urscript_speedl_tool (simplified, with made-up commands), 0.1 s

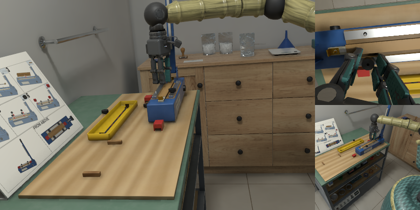R -7 249 1225, 0 100 0, -53 0 -85, 31. Base. Camera 353, -3 28 96, 100 10 0

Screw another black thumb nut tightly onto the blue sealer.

speedl(in_tool([-0.006, -0.007, -0.001, 0.06, 0.05, -0.84]), a=5)
rq_move(226)
set_base([0.000, 0.000, 0.00])
